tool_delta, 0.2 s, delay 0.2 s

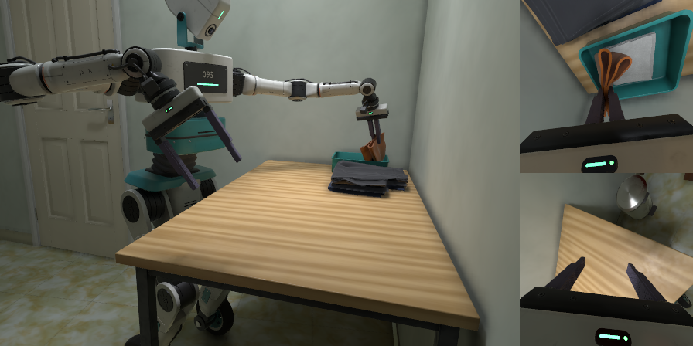R -93 156 712, 56 83 -4, -83 56 5, 100. L 529 192 1550, 31 90 29, -86 14 49, 10. Base. Camera 1120, 0 22 98, 100 -2 0

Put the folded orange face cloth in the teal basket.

R500500500500500500500 L505514512505501499495 B500500500
